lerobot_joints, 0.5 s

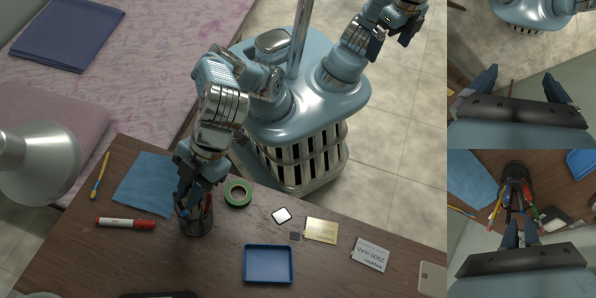R joints 59 23 71 41 -73 105 40, 418 -627 155, 11 -43 -90, 95 32 -4, 17. L joints -67 19 -14 66 -8 111 50, 312 -26 176, 0 0 -100, 0 100 0, 94. Torso joints 233. Camera 754 -735 878, -47 26 -84, 50 87 0
{"right_j1.pos": 59.1, "right_j2.pos": 23.0, "right_j3.pos": 70.5, "right_j4.pos": 41.2, "right_j5.pos": -73.1, "right_j6.pos": 104.9, "right_j7.pos": 40.4, "right_grip.pos": 18, "left_j1.pos": -66.5, "left_j2.pos": 19.0, "left_j3.pos": -14.5, "left_j4.pos": 66.0, "left_j5.pos": -8.0, "left_j6.pos": 111.4, "left_j7.pos": 50.2, "left_grip.pos": 100, "t1.pos": 233.2}

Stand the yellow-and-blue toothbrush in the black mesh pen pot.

{"right_j1.pos": 81.8, "right_j2.pos": 17.5, "right_j3.pos": 82.1, "right_j4.pos": 41.6, "right_j5.pos": -62.7, "right_j6.pos": 97.3, "right_j7.pos": 23.5, "right_grip.pos": 18, "left_j1.pos": -66.5, "left_j2.pos": 19.0, "left_j3.pos": -14.5, "left_j4.pos": 66.0, "left_j5.pos": -8.0, "left_j6.pos": 111.4, "left_j7.pos": 50.2, "left_grip.pos": 100, "t1.pos": 233.2}
